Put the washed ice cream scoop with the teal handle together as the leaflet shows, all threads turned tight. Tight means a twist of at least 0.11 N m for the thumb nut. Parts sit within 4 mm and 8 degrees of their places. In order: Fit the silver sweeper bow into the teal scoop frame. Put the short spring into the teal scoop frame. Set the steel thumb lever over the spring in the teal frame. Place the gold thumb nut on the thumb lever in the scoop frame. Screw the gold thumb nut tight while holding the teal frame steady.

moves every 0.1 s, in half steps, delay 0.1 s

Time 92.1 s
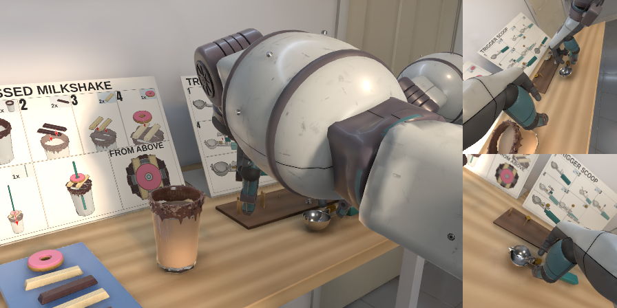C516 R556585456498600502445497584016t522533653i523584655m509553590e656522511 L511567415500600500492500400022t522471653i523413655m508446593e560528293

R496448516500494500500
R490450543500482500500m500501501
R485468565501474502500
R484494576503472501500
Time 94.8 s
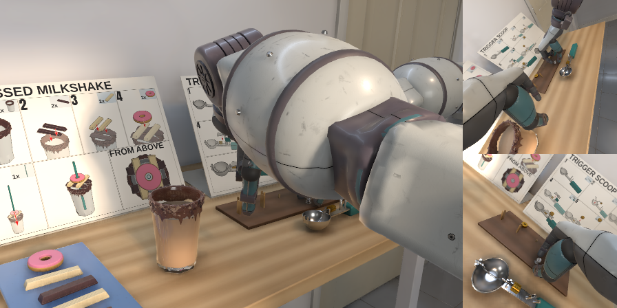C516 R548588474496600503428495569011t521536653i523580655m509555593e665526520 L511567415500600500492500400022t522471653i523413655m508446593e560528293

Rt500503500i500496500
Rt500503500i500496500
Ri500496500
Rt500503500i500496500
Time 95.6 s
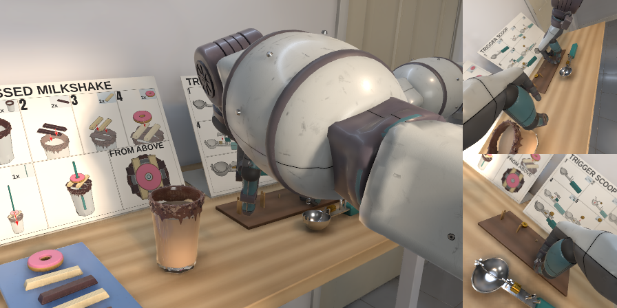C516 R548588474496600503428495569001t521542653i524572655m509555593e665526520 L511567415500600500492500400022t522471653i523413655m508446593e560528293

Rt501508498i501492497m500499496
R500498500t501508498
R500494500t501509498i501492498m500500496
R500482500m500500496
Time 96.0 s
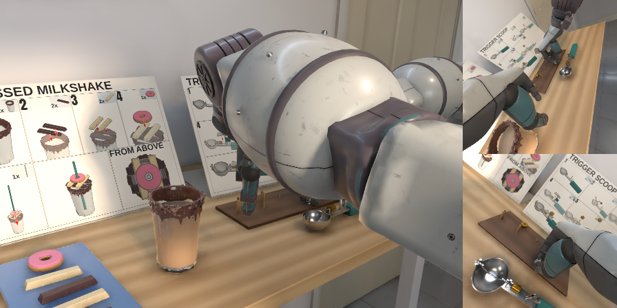C516 R548588474496600503428495569000t521543653i524571654m509554589e665526520 L511567415500600500492500400022t522471653i523413655m508446593e560528293

R500466500m500500496
R504448495m500500496
R512434488
R526442473m500500496
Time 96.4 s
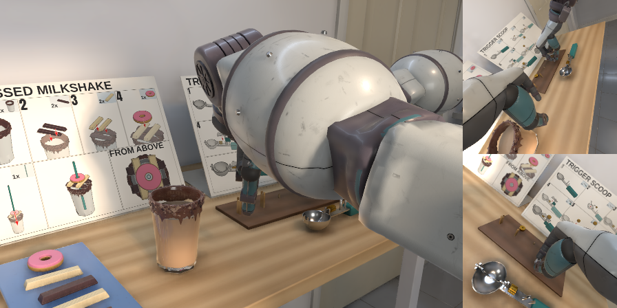C516 R548582474496600503428495569000t521543653i524571655m509554585e665522519 L511567415500600500492500400022t522471653i523413655m508446593e560528293

R545468455
R554490445m500500497
R549500453
R535504465m500501498
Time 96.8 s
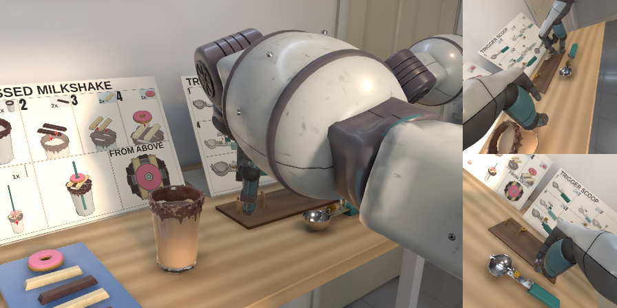C516 R556574466496600503428494569000t521543653i524571655m509554581e667517520 L511567415500600500492500400022t522471653i523413655m508446593e560528293

R524510477
R514510485
hold
hold
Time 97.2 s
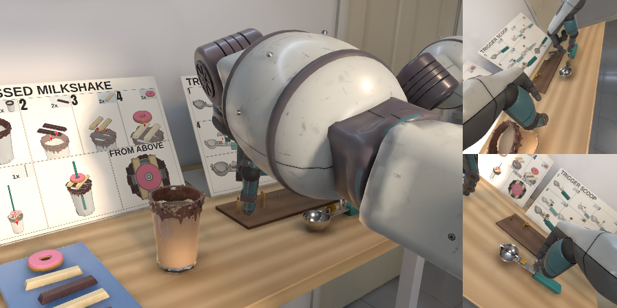C516 R562575460496600504428495569000t521543653i524571655m509555579e667517520 L511567415500600500492500400022t522471653i523413655m508446593e560528293

hold
R498502501499500494500
R497504502499500491500
R497504502
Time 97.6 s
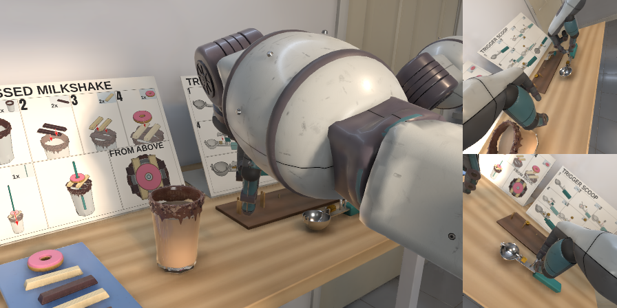C516 R562576460499600503428497569000t521543653i524571655m509555579e667517520 L511567415499600500492500400022t522471653i523413655m508446593e560528293

R498506504
R501510502
R500514500
R500522500
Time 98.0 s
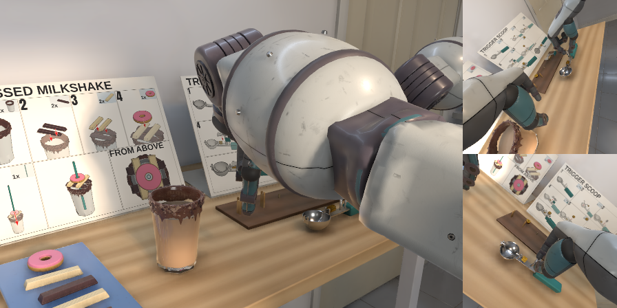C516 R562577461500600503428498569000t521543653i524571655m509555579e666517519 L511567415500600500492500400022t522471653i523413655m508446593e560528293

R500530500
R500532500
R500526500
R500518500
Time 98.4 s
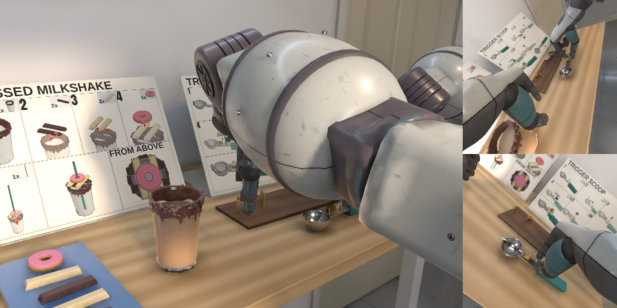C516 R562583461500600503428498569000t521543653i524571655m509555579e666520519 L511567415500600500492500400022t522471653i523413655m508446593e560528293

R500512500
R500506500
hold
hold
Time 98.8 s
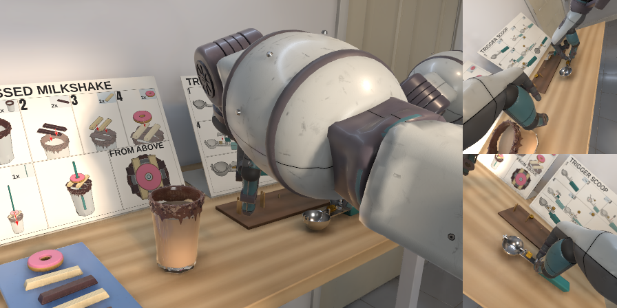C516 R562585461500600503428498569000t521543653i524571655m509555579e666522519 L511567415500600500492500400022t522471653i523413655m508446593e560528293

Rt502506498i501494498
Rt500502499i500498499
Rt500499500i500501500
hold
Rt500499500i500501500
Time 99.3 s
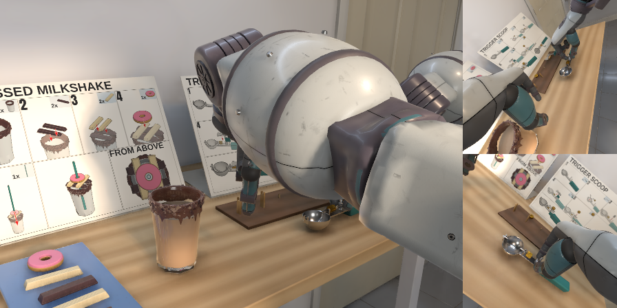C516 R562585461500600503428498569002t521542653i524572655m509555579e666522519 L511567415500600500492500400022t522471653i523413655m508446593e560528293

Rt500499500i500501500
Rt500497500i499503500
Rt500494500i499507500m500500502
Rt500494500i499507500m500500505
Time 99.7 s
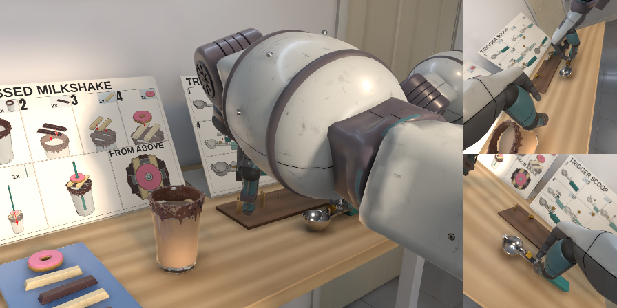C516 R562585461500600503428498569004t521541653i524574655m509555579e666522519 L511567415500600500492500400022t522471653i523413655m508446593e560528293

Rm500497507
Ri500503500m500499509
Ri500501500m500500506
Rm500501505
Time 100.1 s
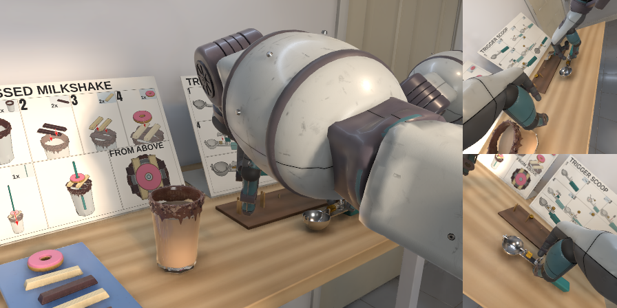C516 R562585461500600503428498569012t521535653i523581655m509553586e666522519 L511567415500600500492500400022t522471653i523413655m508446593e560528293

R500492500
R500482500m500500503
R500462500
R501450506500504500500
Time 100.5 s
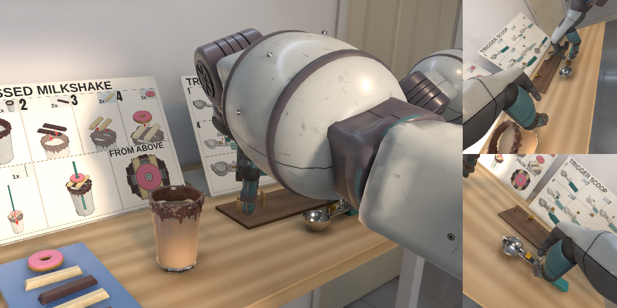C516 R562584461500600503428498569013t521535653i523581655m509554591e666521519 L511567415500600500492500400022t522471653i523413655m508446593e560528293

R502452531502514503500
R504466558505526504500
R504482579505532504500
R506494585506534506500
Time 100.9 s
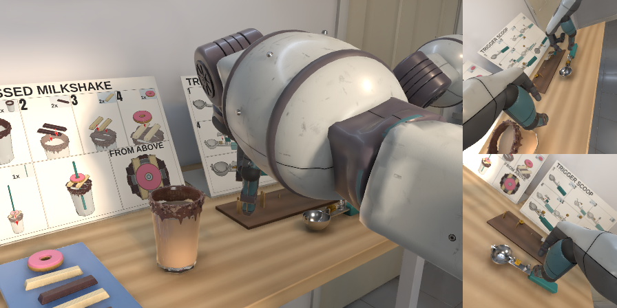C516 R562575467498600505435496576013t521535653i523581655m509554592e668516520 L511567415500600500492500400022t522471653i523413655m508446593e560528293

R506504585506534506500
R504510574506532506500
R503524549505522504500
R501536522503510501500
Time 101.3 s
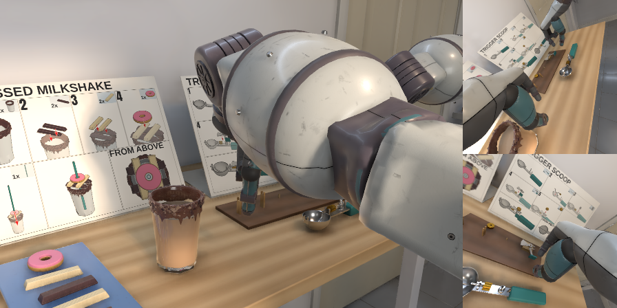C516 R563574484496600508455491589013t521535653i523581655m509554592e671516523 L511567415500600500492500400022t522471653i523413655m508446593e560528293

R501528506
hold
hold
hold
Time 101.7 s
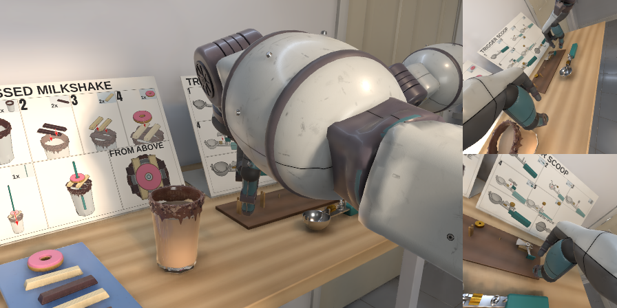C516 R564579487496599509459490591013t521535653i523581655m509554592e671519523 L511567415500600500492500400022t522471653i523413655m508446593e560528293

R486510513t500503500i500496500
R474520527503500501500t501502500i500497500
R477526525t501508498i501492498m500500498
R488524512t500502500i500499500m500500501
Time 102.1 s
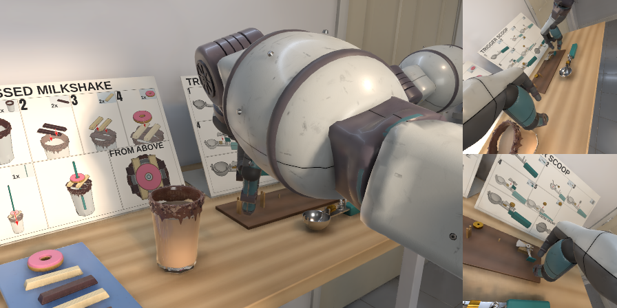C516 R561581490496599510459489591010t521536653i523579655m509554592e671520523 L511567415499600500492500400022t522471653i523413655m508446593e560528293

R498520504t500502499i500497499m500500501
R501520502t500506499i501493499m500500498
R502518499t500499501i500501501m500501501
R500514500t500502500i500498500m500500499
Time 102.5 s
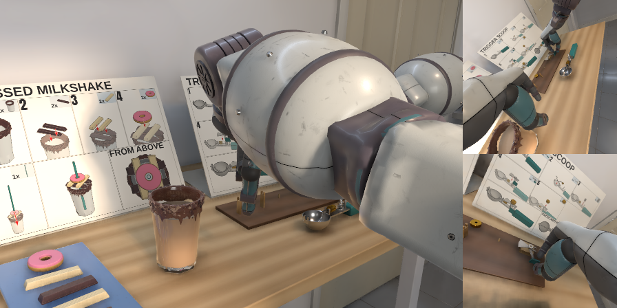C516 R560586491496599511459488590003t522541652i524574654m509554592e670522523 L511567415499600500492500400022t522471653i523413655m508446593e560528293

Rt499496501i499505501m500500502
R500502500
hold
hold
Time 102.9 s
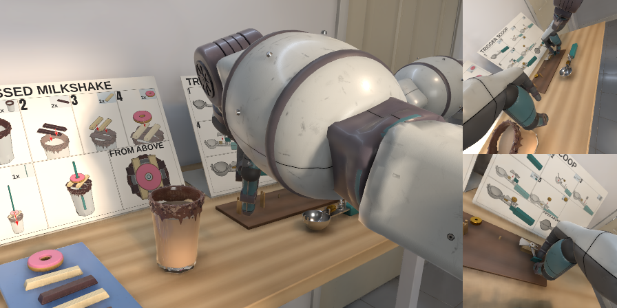C516 R560588491496599511459488590005t521540653i524576655m509554593e670523523 L511567415500600500492500400022t522471653i523413655m508446593e560528293

Rt500501500i500499500
Rt500505500i500495500
hold
Ri500495500
Rt500504500i500495500
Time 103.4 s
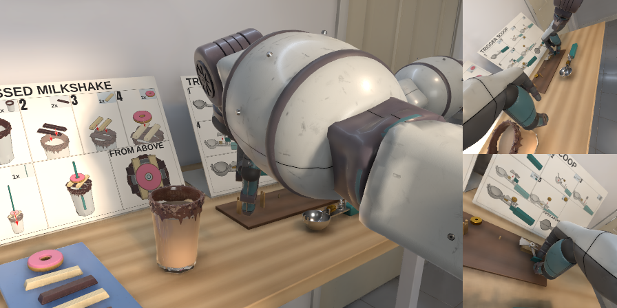C516 R560588491496599511459488590000t521543653i524573655m509554593e670523523 L511567415500600500492500400022t522471653i523413655m508446593e560528293

Ri500495500
Rt500503500i501494500
Rt500504500
Rt500499500i500498499
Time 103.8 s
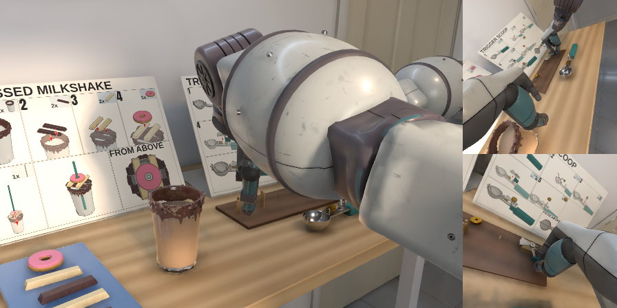C516 R560588491496599511459488590000t521546653i525568656m509554593e670523523 L511567415500600500492500400022t522471653i523413655m508446593e560528293

Rt501505498i501493497m500500499
Rt501511496i502487495m500500496
Rt502517494i503484494
Rm500500496
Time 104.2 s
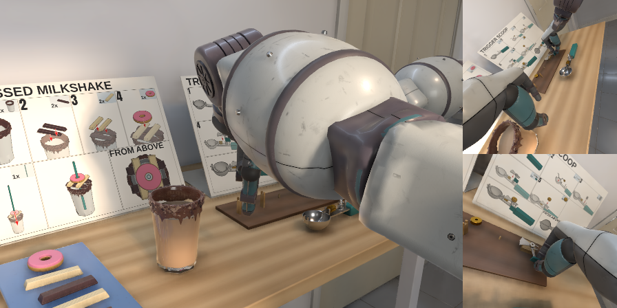C516 R560588491496599511459488590000t521547653i525566655m509554592e670523523 L511567415500600500492500400022t522471653i523413655m508446593e560528293

R500496500t502515495m500500496
R500488500m500500496
R500470500m500500496
R502456496500498500500
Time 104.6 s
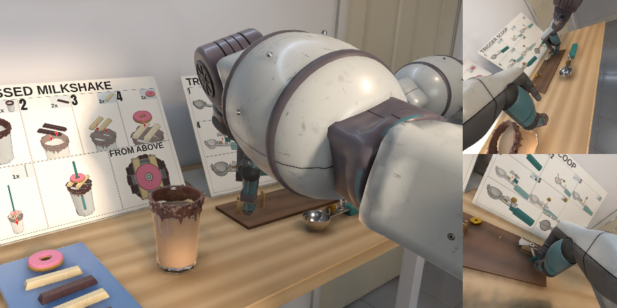C516 R560587491496599511459488590000t521547652i525566655m509554586e670523523 L511567415500600500492500400022t522471653i523413655m508446593e560528293

R510446478m500500496
R519448457500496500500
R529466427500494500500m500500496
R539488408499494498500
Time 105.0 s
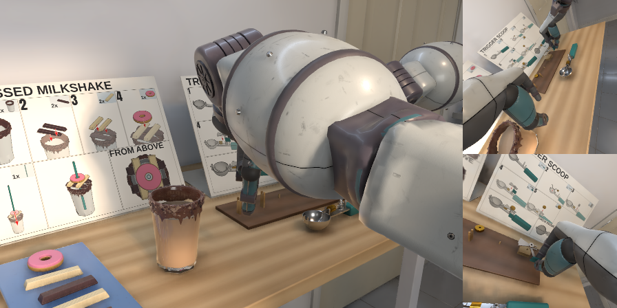C516 R562577487495599511457488590000t521547652i526566655m509554582e670517522 L511567415500600500492500400022t522471653i523413655m508446593e560528293

R541498400499494498500m500501498
R538500406499494498500e476478475 Le500502500
R532504421e477458469
R527506440501498497500
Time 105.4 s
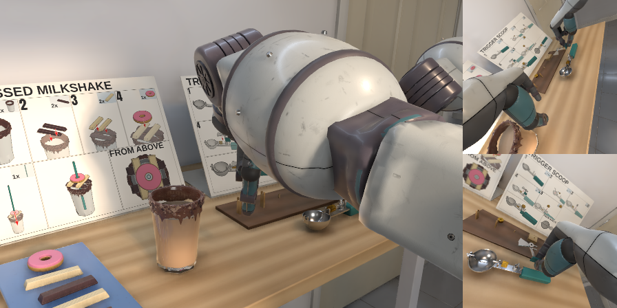C516 R570575468494599510453488588000t521547652i526566655m509555579e667514519 L511567415500600500492500400022t522471653i523413655m508446593e560528293

R516510460499498498500
R508518479499498498500
R503516494
hold
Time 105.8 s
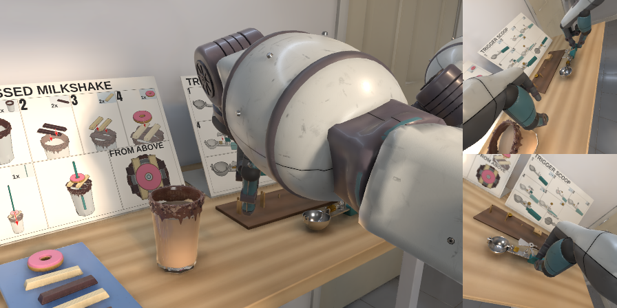C516 R574578458495599510452489587000t521547652i526566655m509555579e663511515 L511567415499600500492500400022t522471653i523413655m508446593e560529293

hold
hold
R500506500499500505500
R500510500499502510500
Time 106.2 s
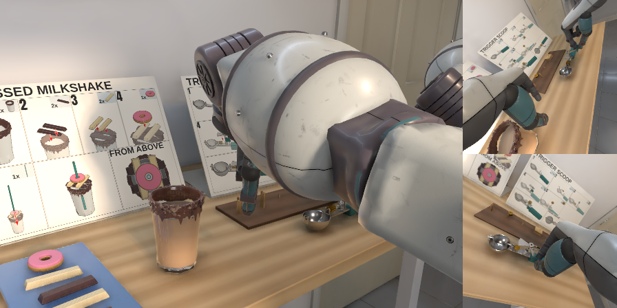C516 R574578458495599510452489587000t521547652i526566655m509555579e664511515 L511567415500600500492500400022t522471653i523413655m508446593e560529293

R503510501501502509500
hold
R500500500
hold
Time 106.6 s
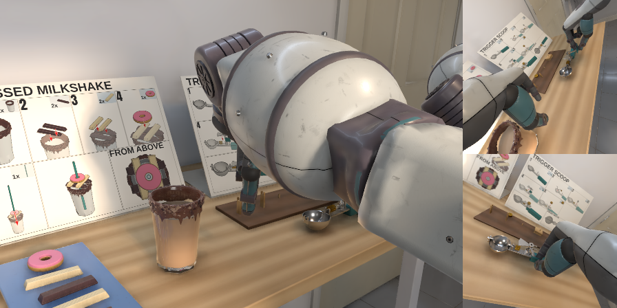C516 R574580458490599510453486587000t521547652i526566655m509555579e664512516 L511567415500600500492500400022t522471653i523413655m508446593e560529293

hold
R498502501
R499504503
Rt503515495
R500504500
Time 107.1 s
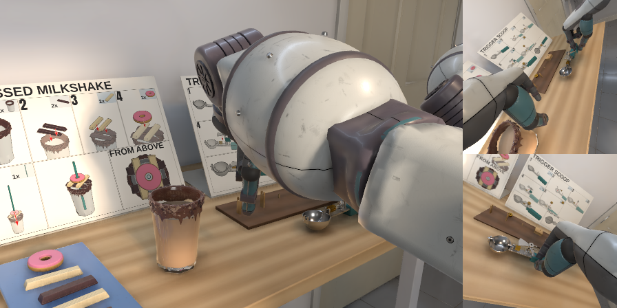C516 R573580458490599510453486587000t521547652i526566655m509555579e664512516 L511567415500600500492500400022t522471653i523413655m508446593e560529293

R500506500
R500508500
R500508500
R500506500
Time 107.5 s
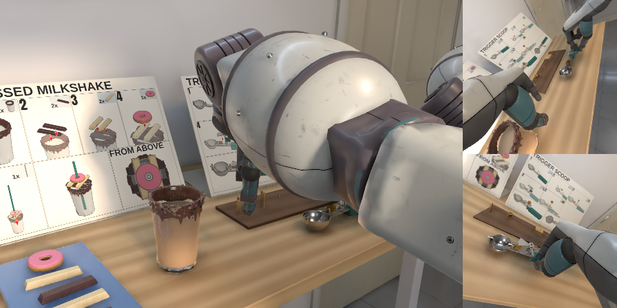C516 R573581458490599510453486587000t522547652i526566655m509555579e664513516 L511567415500600500492500400022t522471653i523413655m508446593e560529293

R500504500
hold
hold
hold
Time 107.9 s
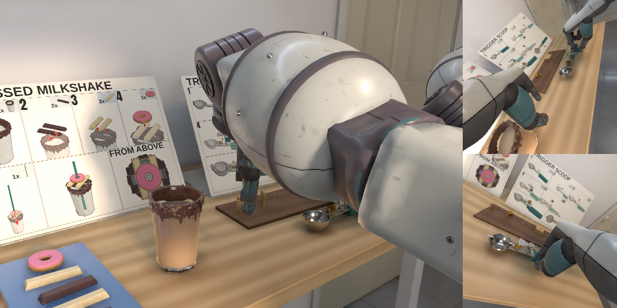C516 R573582458490599510453486587000t522547652i526566655m509555579e664514516 L511567415500600500492500400022t522471653i523413655m508446593e560529293

R500502500t505523491i504477490
R500506500501502497500t505530486i505470485
R499508498t506531486i506470485
R500508500502498499500t506531486i506470485
R500508504500490500500m500501500
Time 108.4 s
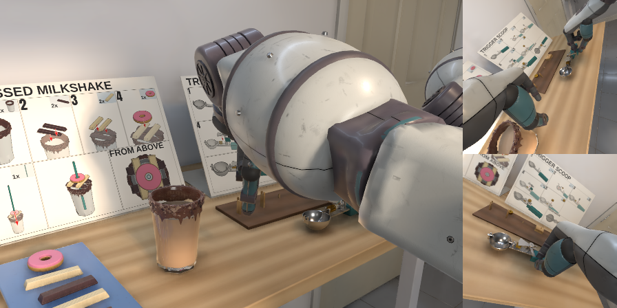C516 R573583458492599511454487588000t521548652i525565655m509555579e663514516 L511567415500600500492500400022t522471653i523413655m508446593e560529293

R502506508500482500500
R502504511498476501500
R502504511498476501500
R501502506500486500500
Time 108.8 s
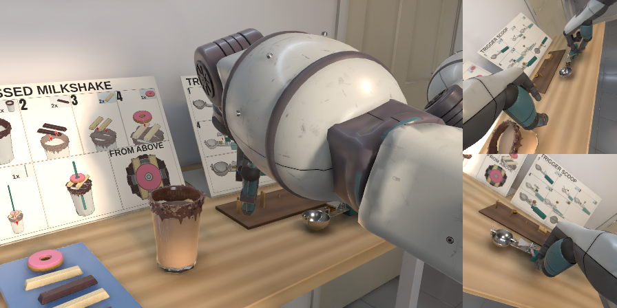C516 R574584460490599510444486582000t521548652i525565655m509556579e667514519 L511567415500600500492500400022t522471653i523413655m508446593e560529293

hold
R499500498
hold
hold
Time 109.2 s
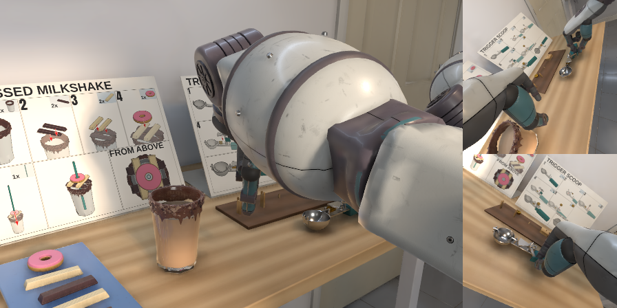C516 R574585460490599510439486578000t521548652i525565655m509556579e669514520 L511567415500600500492500400022t522471653i523413655m508446593e560529293

hold
Rt505523491i505476490
Rt501508497i501492497
Rt500499500i500501500
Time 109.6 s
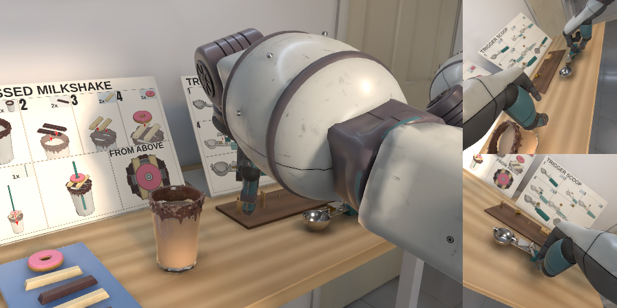C516 R574585460490599509439486578000t521548652i525565655m509556579e669514520 L511567415500600500492500400022t522471653i523413655m508446593e560529293

hold
hold
Rt501500500i500500499
Rt501498500i500502500
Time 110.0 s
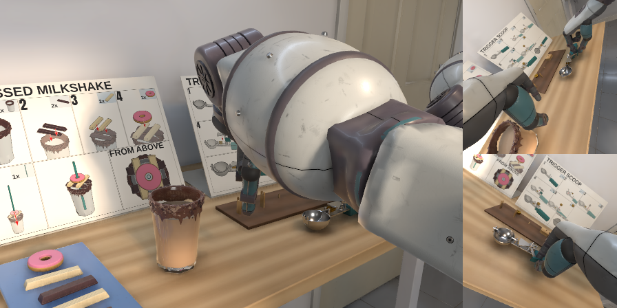C516 R574585460490599509439486578000t521546652i525568655m509556579e669514520 L511567415500600500492500400022t522471653i523413655m508446593e560529293

Rt501493500i499509499m500499504
Rt500488500i498514499m500500505
Rt500491501i499510500m500499508
Rt500496501i499505501m500500504
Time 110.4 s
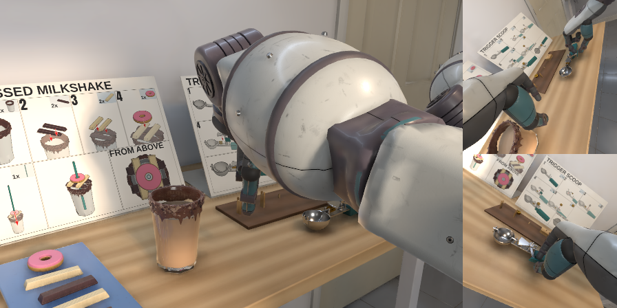C516 R574585460490599509439486578005t522540653i524575654m509555582e669514520 L511567415500600500492500400022t522471653i523413655m508446593e560529293

Rt500501501m500497506
R500498500t500502500m500498505 L499500503
R504492502 L501502522502500499500
R507484508498500501500m500501503 L503506545
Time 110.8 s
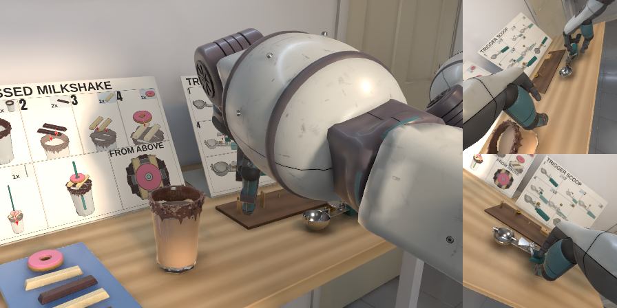C516 R574585460490599509439486578010t521536654i523580655m509553589e669514520 L511567415500600500492500400022t522471653i523413655m508446593e560529293

R512480516489500509500 L504508570
R516480523482500517500 L504510586502502499500
R515488526476500523500 L506510601503502501500
R512496525474500522500 L505512604
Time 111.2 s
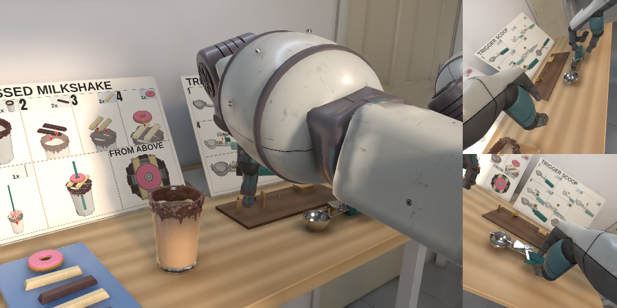C516 R575581463484599503440488579009t521537653i523580655m509554592e676515525 L512568428501600501491501400022t522471653i523413655m508446593e555525302

R509504523472500523500 L505512604503500501500
R506508522473500525500 L503512605504502500500
R505512520475500524500 L503512605
R505514520475500524500e570556533 L504512602e482494585
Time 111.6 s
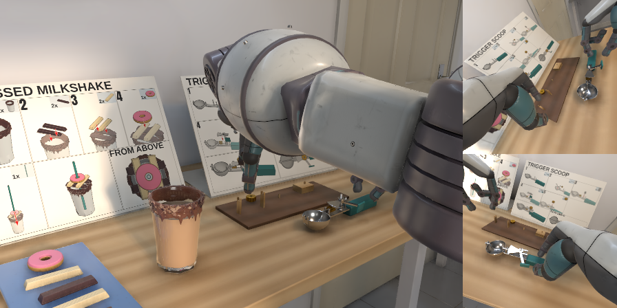C516 R577581467467593485442492581009t521537653i523580655m509554592e690525535 L513571450501600502490502401022t522471653i523413655m508446593e549520319

R504514519473500525500 L504518590504500500500e483502575
R505512520473500525500 L504524574
R504514519473498525500 L502532543
R504512519475500524500 L501536518
